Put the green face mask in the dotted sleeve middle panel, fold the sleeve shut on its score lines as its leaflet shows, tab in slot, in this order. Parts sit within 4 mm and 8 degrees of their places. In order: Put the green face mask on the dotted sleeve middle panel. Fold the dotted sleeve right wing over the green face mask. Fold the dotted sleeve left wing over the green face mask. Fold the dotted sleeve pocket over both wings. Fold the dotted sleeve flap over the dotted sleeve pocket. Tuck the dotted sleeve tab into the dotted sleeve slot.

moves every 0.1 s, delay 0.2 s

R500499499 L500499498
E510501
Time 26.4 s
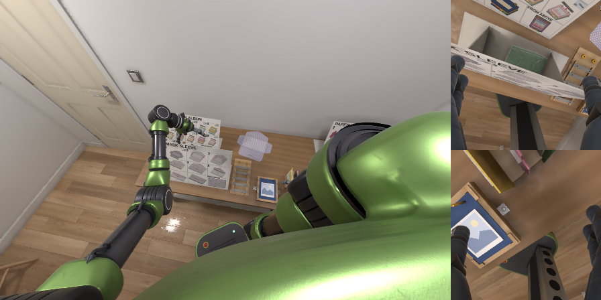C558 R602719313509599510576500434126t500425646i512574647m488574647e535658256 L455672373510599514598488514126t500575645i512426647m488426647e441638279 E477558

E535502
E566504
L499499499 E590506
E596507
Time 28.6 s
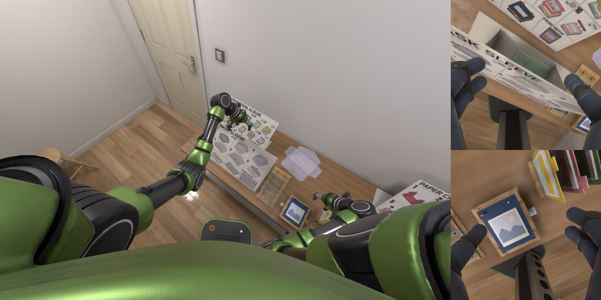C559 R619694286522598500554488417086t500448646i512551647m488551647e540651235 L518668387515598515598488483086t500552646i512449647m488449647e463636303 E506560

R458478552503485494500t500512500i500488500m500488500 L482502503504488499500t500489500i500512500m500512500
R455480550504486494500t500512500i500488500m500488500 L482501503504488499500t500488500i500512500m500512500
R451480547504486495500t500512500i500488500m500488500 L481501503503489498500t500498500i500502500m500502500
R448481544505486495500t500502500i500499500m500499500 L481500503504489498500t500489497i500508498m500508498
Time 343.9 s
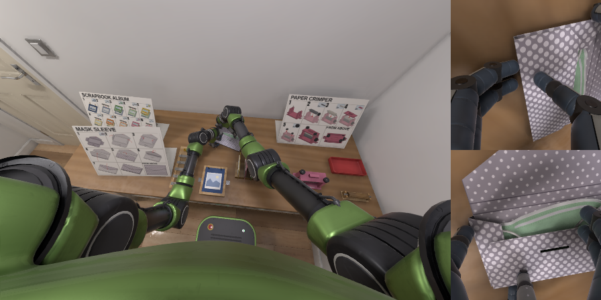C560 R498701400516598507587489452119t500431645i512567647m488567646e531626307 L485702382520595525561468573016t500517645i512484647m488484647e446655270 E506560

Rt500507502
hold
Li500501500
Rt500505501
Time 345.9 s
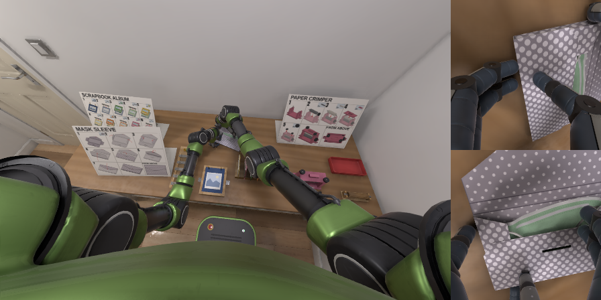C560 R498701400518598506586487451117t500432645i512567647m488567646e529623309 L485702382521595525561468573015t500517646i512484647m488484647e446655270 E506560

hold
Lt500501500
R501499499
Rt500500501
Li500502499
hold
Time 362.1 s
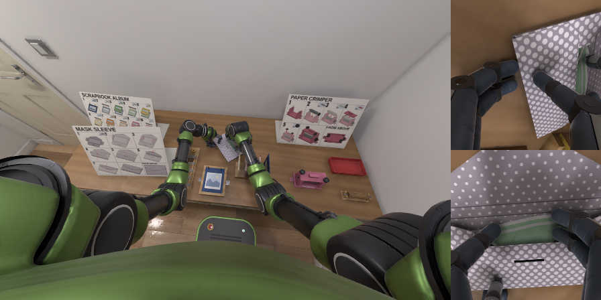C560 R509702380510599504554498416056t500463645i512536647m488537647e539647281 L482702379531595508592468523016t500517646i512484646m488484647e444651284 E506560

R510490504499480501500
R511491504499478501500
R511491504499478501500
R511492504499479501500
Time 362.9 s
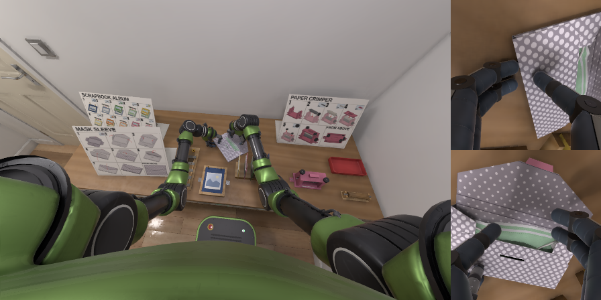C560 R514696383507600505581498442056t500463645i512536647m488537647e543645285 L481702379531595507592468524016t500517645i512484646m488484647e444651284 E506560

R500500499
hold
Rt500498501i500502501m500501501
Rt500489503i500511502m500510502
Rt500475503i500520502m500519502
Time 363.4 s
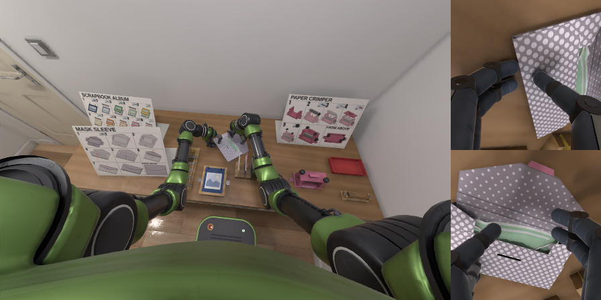C560 R515695383506600505583498444056t500463645i512536647m488537647e543645285 L481702379531595508592468524016t500517646i512484646m488484647e444651284 E506560

Rt500468500i500531500m500531500
Ri500528498m500529498
Rt500484497i500519497
hold
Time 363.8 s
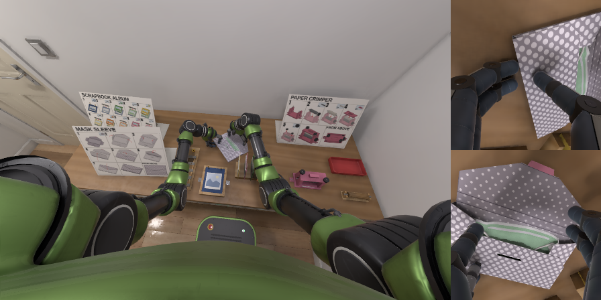C560 R514695383506600505583498444107t500436648i512561649m488560649e543645285 L481702379531595508592468524016t500517646i512484646m488484647e444651284 E506560

hold
hold
R502500501501498500500t500508500i500492500m500492500 Lt500499500
R503500503501495500500t500512500i500488500m500488500
R504500504501493501500t500511500i500489500
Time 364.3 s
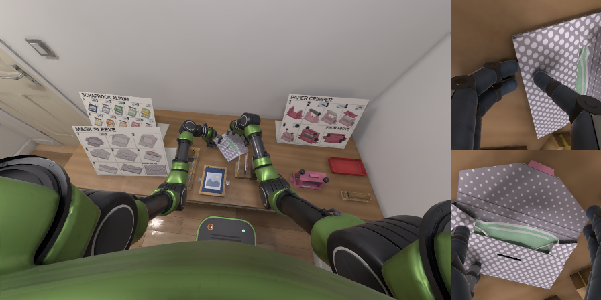C560 R514695383506600505583498444126t500425646i512573647m488574647e543645285 L481702379531595508592468524016t500517646i512484646m488484647e444651284 E506560

R505499505501492501500t500510499i500489499m500490499
R505499505501491501500t500511500i500489500m500490500
R505500505501491501500t500511500i500489500m500489500
R505500504500491500500t500511500i500488500m500488500
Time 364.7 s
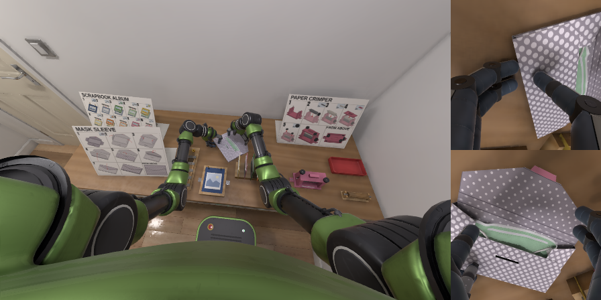C560 R515696384505600506586499450105t500438646i512560647m488561647e543644286 L482702379531595508592468524016t500517645i512484646m488484647e444651284 E506560

R505500505501492500500t500511498i500488496m500489498
R505500505501492500500t500511494i500488492m500489494
R505500505501492501500t500512489i500487486m500488488
R505500505501491501500t500513486i500488488m500487486
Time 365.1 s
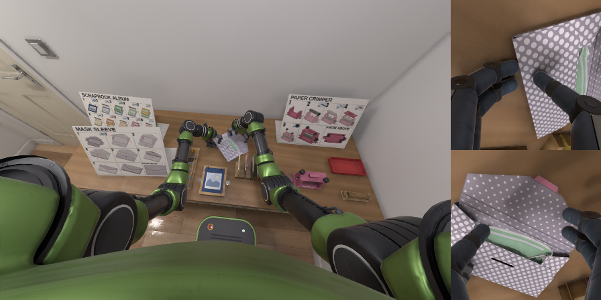C560 R517696386504600508591499459077t500452645i512546646m488547646e544643289 L481702379531595508592468524016t500517645i512484646m488484647e444651284 E506560

R504500505501491501500t500511489i500489491m500489489
R504500504500491500500t500511493i500490496m500490494
R504500504500492500500t500510497i500491498m500491498
R505500505501492501500t500511499i500489500m500488500
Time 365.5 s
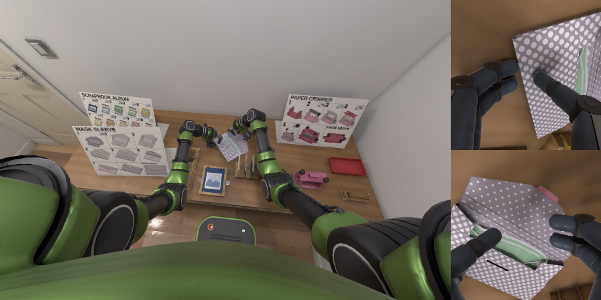C560 R518696388503600509595500467046t500467632i512530632m488531632e545641291 L482702379531595508592468524016t500517645i512484646m488484647e444651284 E506560

R505500505501492501500t500502499i500499499m500499499
R505500504501491501500t500507497i500495498m500495498
R505499505501491500500t500504500i500496500m500496500
R505499505501491500500t500506498i500495499m500495499
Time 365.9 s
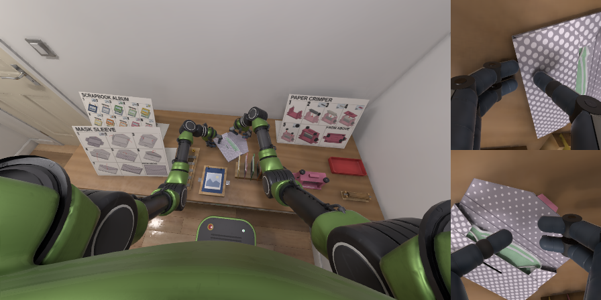C560 R520696389501599510597501476025t500478629i512520631m488520631e546640294 L482702379531595508592468524016t500517645i512484646m488484647e444651284 E506560

R505500505501492501500t500500502i500499501m500499501
R505500505501492501500t500502500i500498500m500498500
R505500505501492501500t500506497i500495498m500495498
R505500505500491500500t500501500i500499500m500499500
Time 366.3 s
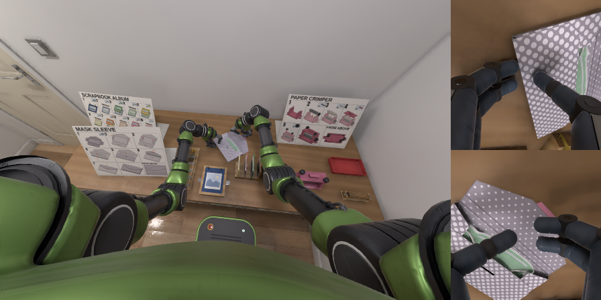C560 R521696391500599511599502486017t500483628i512516630m488517630e547638296 L481702379531595508592468524016t500517645i512484646m488484647e444651284 E506560

R504501504500491500500t500504499i500497499m500497499
R505501504501491500500t500497503i500502502m500501502
R505502505501492501500
R506504505501493501500
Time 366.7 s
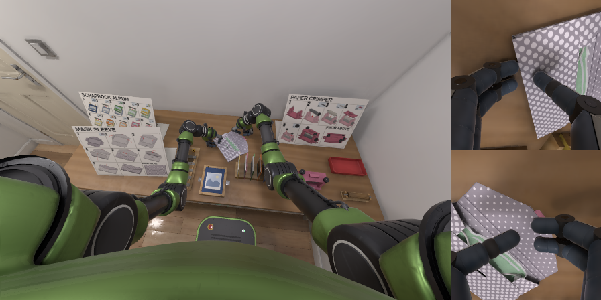C560 R523697393498599511600502496012t500485627i512514629m488515629e548635300 L481702379531595508592468524016t500517645i512484646m488484647e444651284 E506560

R506506505500494501500
R505508504500495500500i500501500
R505510502
R504511502
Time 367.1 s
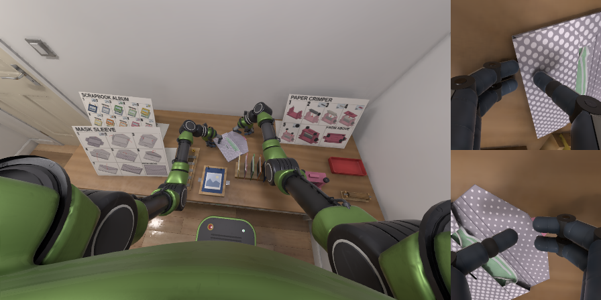C560 R524698395496599512600503504015t500483629i512515631m488516631e549632303 L481702379531595508592468524016t500517645i512484646m488484647e444651284 E506560

R504511501
R503508501
hold
Lt500500501
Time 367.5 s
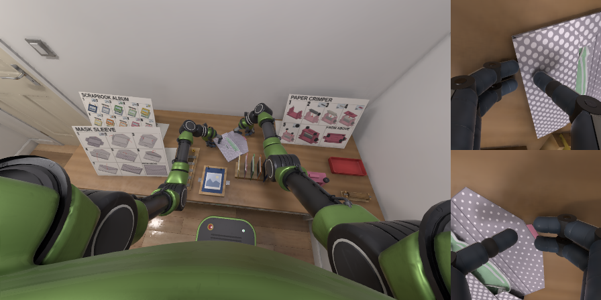C560 R526701396496599512600503507015t500483629i512516631m488516631e549630305 L481702378531595508592468524016t500517645i512484646m488484647e444651284 E506560

hold
hold
R500503499
R500507499501499500500
R500510499 Lt500500499
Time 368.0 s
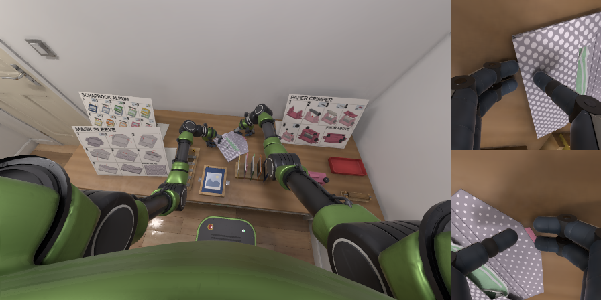C560 R526703396496599512600503507015t500483629i512516631m488516631e549630306 L481702379531595508592468524016t500517646i512484646m488484647e444651284 E506560

R500510499
R500509499
R500507499
R500506499500501500500
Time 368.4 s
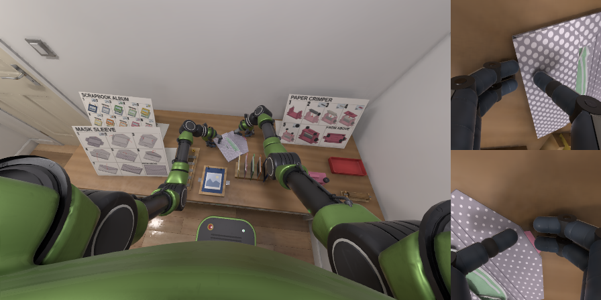C560 R526705396496599513600503508015t500483629i512516631m488516631e549629307 L481702379531595507592468524016t500517645i512484646m488484647e444651284 E506560

R500504498 Lt500500501
R501504498
hold
Rm500501500
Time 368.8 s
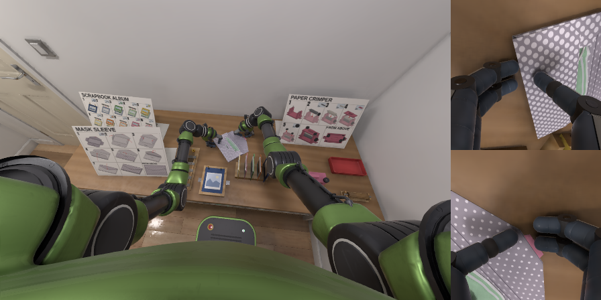C560 R526707396496599513600503507015t500483629i512516631m488516631e549628307 L481702378531595508592468524017t500518645i512484646m488484647e444651284 E506560

hold
Lt500499500
Rt500499502
R501503498500504500500t500498502
R501503497500512500500m500501501
R500503496500518499500
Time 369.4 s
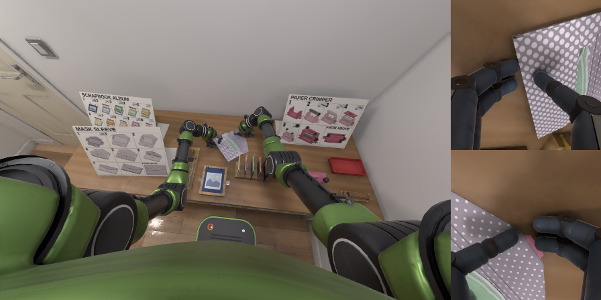C560 R526707397496599513600503507015t500484628i512516631m488516630e549628308 L482702379531595508592468524017t500518645i512484646m488484647e444651284 E506560

R500503495500521498500t500498503
R499503495500519497500
R498504495499515496500 Lt500499501
R498504495499511495500m500498500
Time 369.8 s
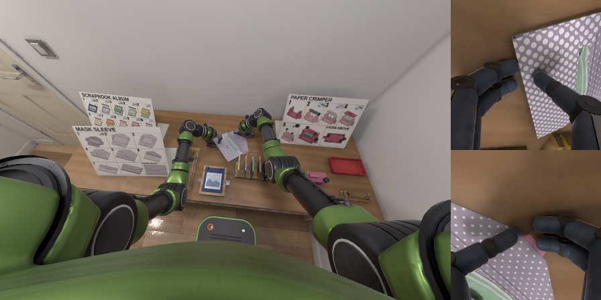C560 R526707397499599513600502492016t500483629i512516631m488517631e549632304 L481702379531595508592468524016t500517645i512484646m488484647e444651284 E506560

R498504495498507494500m500496499
R498504496498504493500t500497502 Li500501500
R498504496498503493500m500494498 Lt500501500
R499504496498502494500
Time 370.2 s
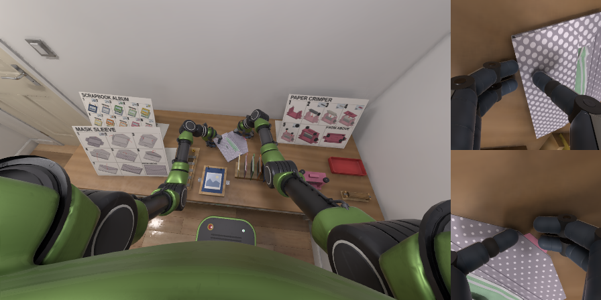C560 R526707396505599512598498478017t500484630i512516631m488520632e547635301 L481702379531595508592468524015t500516646i512483646m488484647e444651284 E506560

R499504496t500496502m500492496 Li500501500
hold
Rm500491495
Rt500496503m500491495
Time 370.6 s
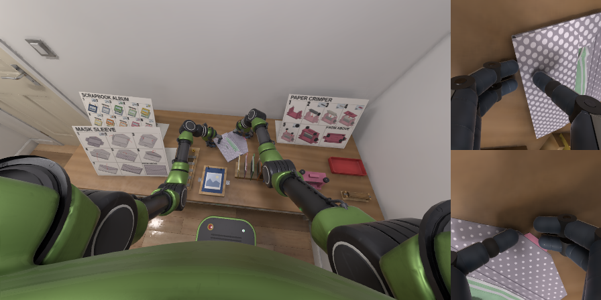C560 R526707396512599511597491477017t500484629i512516631m488520633e546634301 L481702379531595508592468524016t500517645i512484646m488484647e444651284 E506560

Rm500490495 Lt500501501
Rm500490494
Rm500489494
Rt500496503 Lt500502501i500502501
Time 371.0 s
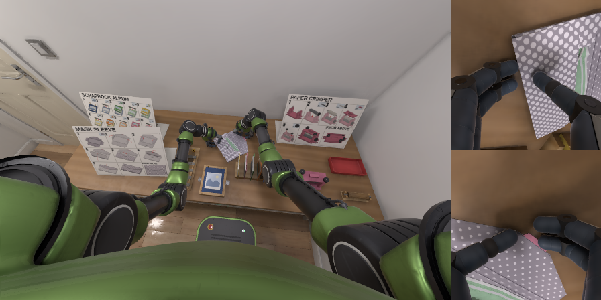C560 R526707396512599511597491477017t500483629i512516631m488519632e545634301 L481702379531595508592468524016t500516645i512484647m488484647e444651284 E506560

Rm500488493
Li500502500
Rm500487493
hold
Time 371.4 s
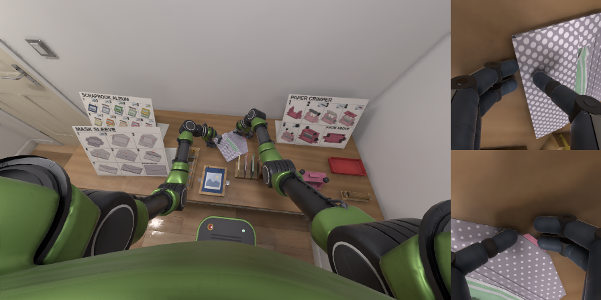C560 R526707396512599511597491477017t500483629i512516631m488519632e545634301 L481702379531595508592468524015t500516646i512484647m488484647e444651284 E506560

Rt500497503m500487493 Li500501499
hold
Rm500487494 Lt500503501
Rm500495498
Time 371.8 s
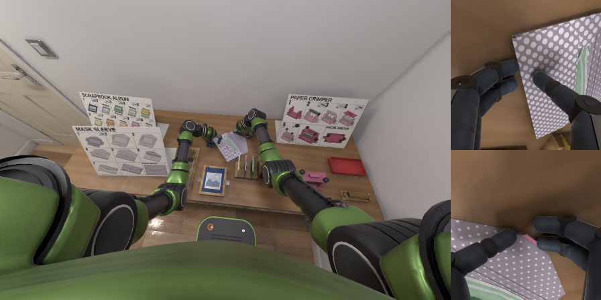C560 R527707396512599511597491477018t500482630i512516631m488518630e545634302 L481702379531595508592468524015t500517646i512484647m488484647e444651284 E506560

Rt500496503m500506504 Li500501499
Rt500495503m500509505 Lt500502500
R500505496499500498500
R499504496499501496500m500504502 Li500499500
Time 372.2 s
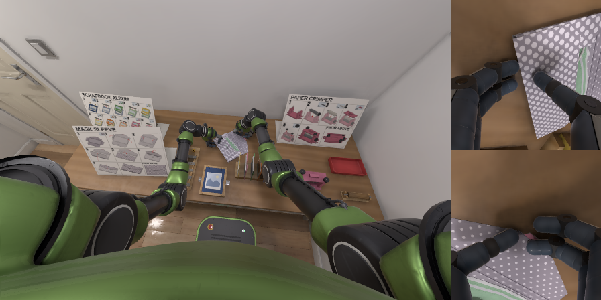C560 R526707396512599511597491476010t500484629i512516631m488508626e546634301 L481702379531595508592468524016t500517646i512484647m488484647e444651284 E506560

R499504496498502495500t500494503 Lt500502501
R499504496498503494500
hold
Rt500493504
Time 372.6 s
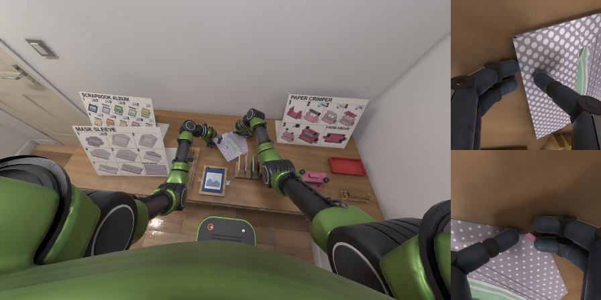C560 R526707396515598510596488475014t500484629i512516631m488515630e545634301 L481702379531595507592468524016t500517645i512484646m488484647e444651284 E506560

hold
hold
R500504497499500497500t500492504
R499504497498499495500
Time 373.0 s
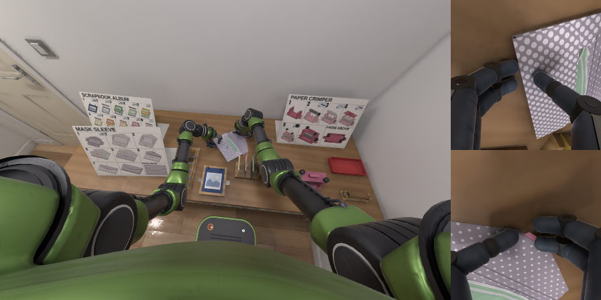C560 R526707396518598509595485473014t500484629i512516631m488515630e544633302 L481702379531595508592468524016t500517645i512484646m488484647e444651284 E506560

R499504497498494496500
R500504498499488499500 Lt500502502
R500505498500484502500t500492504
R501505498500483504500
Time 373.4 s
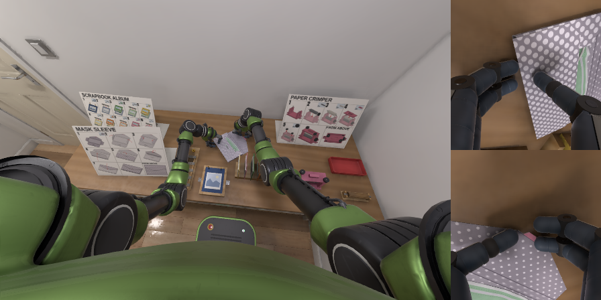C560 R526706396521597508595481476015t500484629i512516631m488515630e543632303 L481702379531595508592468524016t500517645i512484646m488484647e444651284 E506560

R501506498500487509500t500492504 L501503499
R502507498500492515500
R502507497500496516500
R502506497501498514500t500492504
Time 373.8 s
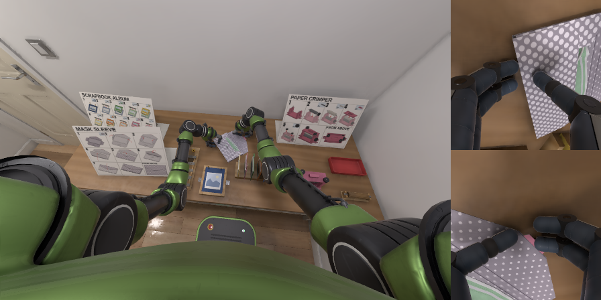C560 R526707397513598512599487492015t500483629i512516631m488515630e545631304 L481702379531595508592468524016t500517646i512484646m488484647e444651284 E506560

R501505496501504509500
R500505495500511504500
R498505495499514501500 Lt500503500
R498505496499514498500t500494504
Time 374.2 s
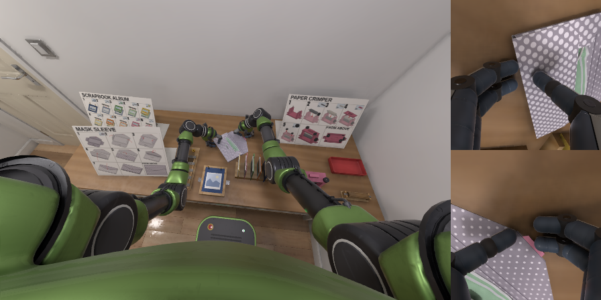C560 R526707397499599513600502492017t500482630i512516631m488516630e549632304 L481702379531595508592468524016t500517646i512483646m488484647e444651284 E506560

R498504496499511495500
R498504496498509493500
R498504496498507492500t500495504
R498504496498507491500t500495503
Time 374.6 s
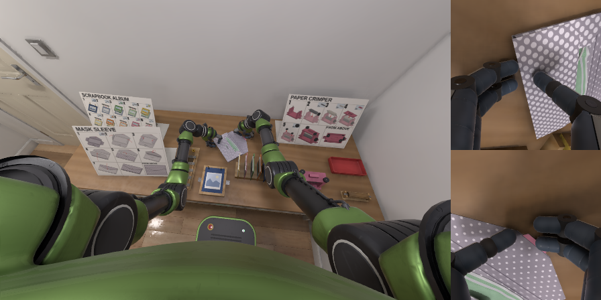C560 R526707396503599513598500478018t500481630i512516631m488517631e548635301 L481702379531595508592468524016t500517645i512483646m488484647e444651284 E506560

R497505496498508492500
R498505496498509494500t500496503
R498505495498511496500m500497499
R498506495498513498500
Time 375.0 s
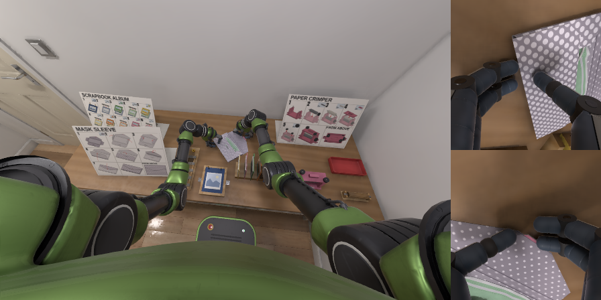C560 R526707396512599510595492471018t500482630i512516631m488518631e546635300 L481702379531595507592468524016t500517645i512483646m488484647e444651284 E506560

R498506495499514500500m500496499 Lt500503502
R499506495500515502500t500496503m500496499
R499506494502515505500
R499506494504513507500m500496498
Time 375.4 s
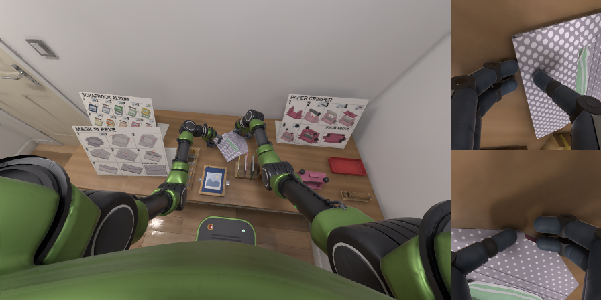C560 R526706396515599507590490458017t500483630i512516631m488518631e544635300 L481702379531595507592468524016t500517645i512483646m488484647e444651284 E506560

R500506495504509506500
R500506496502505504500
Rt500495502
Rm500500501
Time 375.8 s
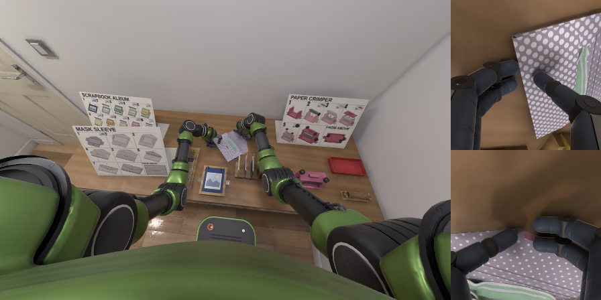C560 R526707395509599510584498446015t500483630i512516631m488514629e546639295 L481702379531595508592468524016t500517646i512483646m488484647e444651284 E506560

Rm500501501 Lt500502501
hold
Rt500496503m500502501
Rm500503502
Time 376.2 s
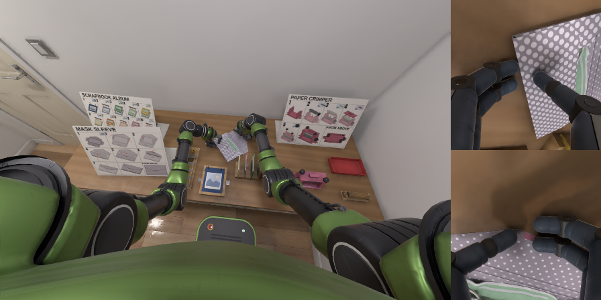C560 R526707395508599510584499445015t500483629i512516631m488513629e546639295 L481702379531595508592468524016t500517646i512483646m488484647e444651284 E506560

R499504497497500496500
R499504498494500491500m500503502 L501502499
R498504498490499485500m500503502 L502502500
R498503498488498481500 L503501500t500502500
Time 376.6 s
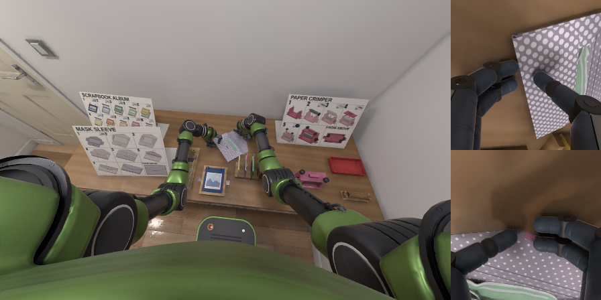C560 R526707395509599509584497445015t500483629i512516631m488515630e546639295 L481702379531595508592468524016t500517646i512483646m488484647e444651284 E506560

R498503498488497480500 L503502501
R498503498488497480500 L503502501t500502500i500501500
R499503497490498484500t500494504m500501500 L503502501
R500503497494499489500m500499499
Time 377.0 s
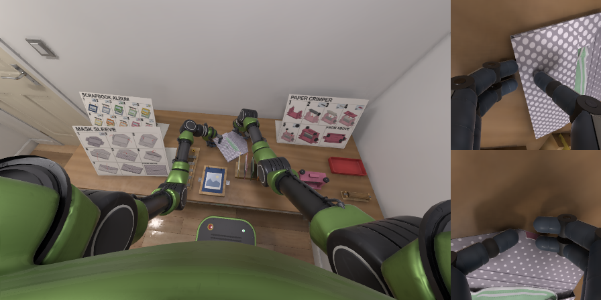C560 R526706395528596498582475449015t500484629i512516631m488517632e541632303 L482702379531595507592469524017t500518645i512483646m488484647e444651285 E506560

R501504496t500493504 L502503500i500502500
Rt500492504 L501504499
Rt500492505 Lt500501501
Li500503500
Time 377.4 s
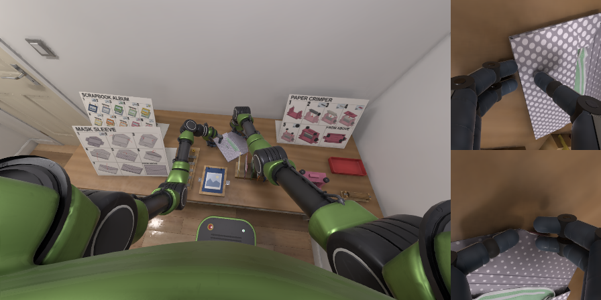C560 R525706395539592493579463451015t500484629i512516631m488517631e536624309 L482702379531595507592468524018t500518645i512483647m488484647e444651285 E506560

Rt500492505
Lt500500501
hold
Rt500491505
R501505496 Li500503499
R501503496
R501501496499500500500 Lt500499500
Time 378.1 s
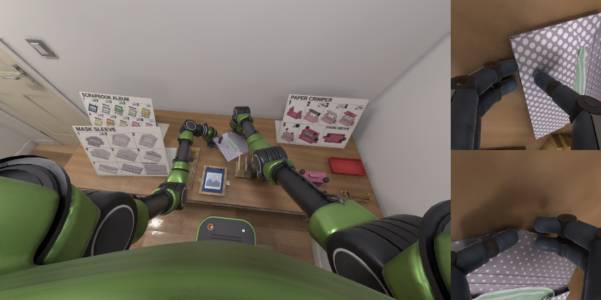C560 R525706396539592493579463451015t500484629i512516631m488516631e536624310 L482702379531595508592468524017t500518646i512483647m488484647e444651285 E506560

R501498496501500503500 Li500504499
R501496496503499507500
R502495497506499512500
R503495497507499514500t500495502
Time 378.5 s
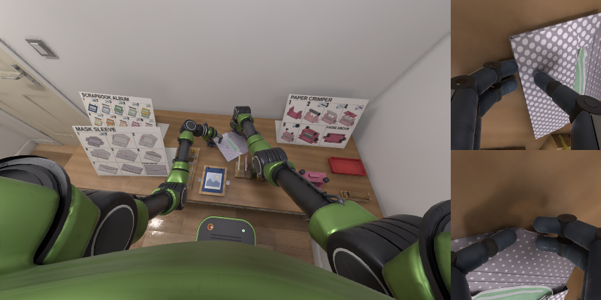C560 R525705395538592494580464451018t500481631i512516631m488516631e537625309 L482702379531595508592468524017t500518646i512483647m488484647e444651285 E506560

R503496498506499512500t500498500
R502497498t500503498
Rt500506497 Lt500498499
Rt500506497 Li500505498
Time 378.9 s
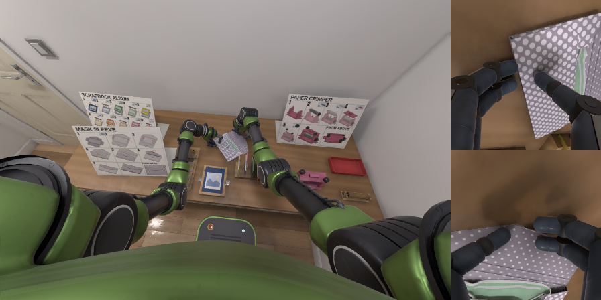C560 R526704394525597500584479450023t500476633i512516631m488516631e541633301 L482702379531595508592468524017t500518646i512483647m488484647e444651284 E506560

hold
hold
R504499495501500506500t500493499i500509500m500508500
R507499491501500511500t500490499i500511500m500511500 Lt500497500
R510498487501500516500 Li500505499
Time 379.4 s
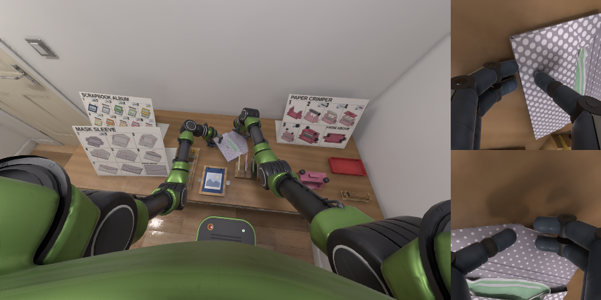C560 R526704394523597501585480451017t500482630i512516631m488516631e542634300 L482702379531595508592468524017t500518645i512484646m488484647e444651284 E506560

R510498486502500517500t500495500
R510498485502500518500
R510498486502500517500 Lt500497500
R507498490501500513500 Lt500496500
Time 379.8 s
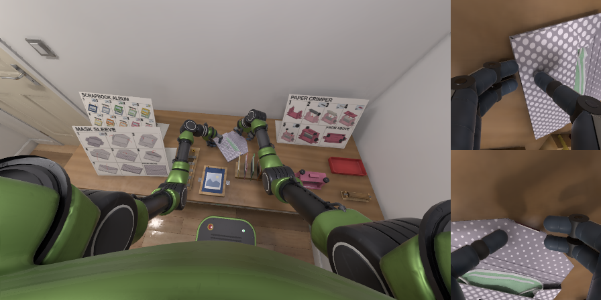C560 R528703391509600503587493450036t500473629i512526631m488526631e547639295 L482702379531595508592468524017t500518646i512483647m488484647e444651284 E506560

hold
Lt500496499
R501500499
L501505498500500501500i500506498
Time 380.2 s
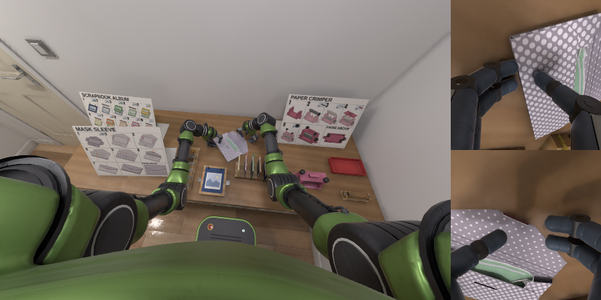C560 R529703388494600504587507450038t500472629i512527631m488527631e550642290 L482702379531595508592468524017t500518646i512483647m488484647e444651285 E506560

hold
hold
R500504499
R500509499 Lt500496499
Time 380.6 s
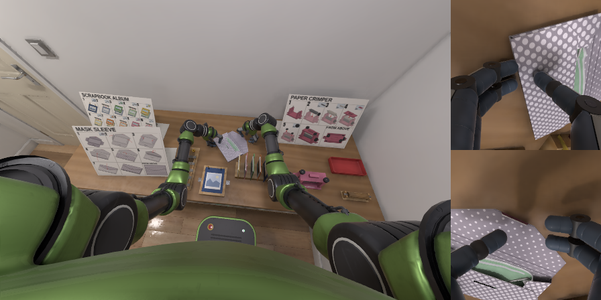C560 R530703388493600504586508450038t500472629i512527631m488527631e551642290 L482702379531595508592468524017t500518646i512483647m488484647e444651284 E506560

R499511499 Li500507498
R499511499 L500504498
R499508499
R499507499
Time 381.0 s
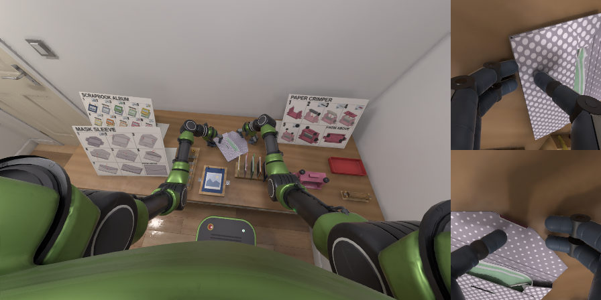C560 R530705388493600504586508450038t500472630i512527631m488527631e551642290 L482702379531595508592468524017t500518646i512483647m488484647e444651284 E506560

Lt500495499
hold
hold
R498501498 Li500507498
R497501497
